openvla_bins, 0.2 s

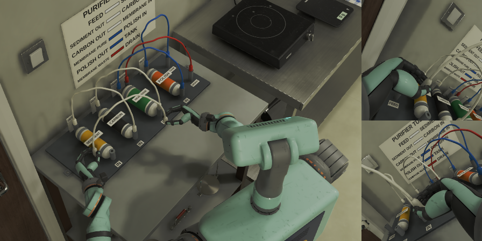R -47 -2 1596, -93 35 -11, -35 -75 56, 11, tips 13 29 103, 17 52 105, 4 53 104. L -277 103 1508, 33 -64 69, 94 28 -19, 10, tips 13 -29 104, 17 -52 105, 3 -52 106. Base. Camera 1411, 2 -62 -78

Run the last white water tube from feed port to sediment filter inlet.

89 139 118 125 126 132 0 128 128 128 128 128 128 128 128 128 114 121 133 133 130 126 0 128 128 128 128 128 128 128 128 128 128 128 128
